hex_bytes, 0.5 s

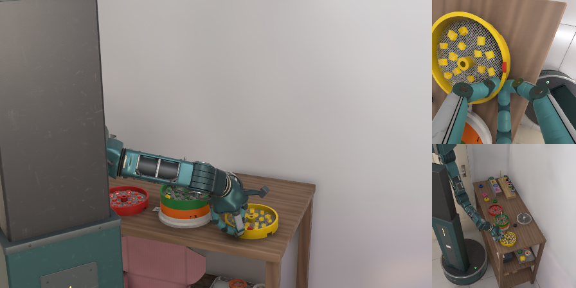R 51 808 1463, 20 94 26, -57 33 -75, 2, tips 0 -14 153, 6 3 151, -6 3 150. Base. Camera 830, 0 37 93, 100 0 0

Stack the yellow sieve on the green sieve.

7F37AB6EE7FC7F77E5FFF8008008008008008008148017F9800800800
